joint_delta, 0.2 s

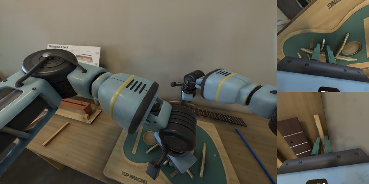R joints 124 18 -109 53 -86 68 -48, 720 -190 3, 28 -2 -96, 95 -10 28, 13. L joints 135 4 -102 112 95 -69 56, 360 -71 26, 9 -10 -99, 78 63 1, 19. Torso joints 388. Base. Camera 207 15 410, 81 14 -57, 17 -99 0

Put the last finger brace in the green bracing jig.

R495492502481506506483487 L517532508501521476504514 B500500500
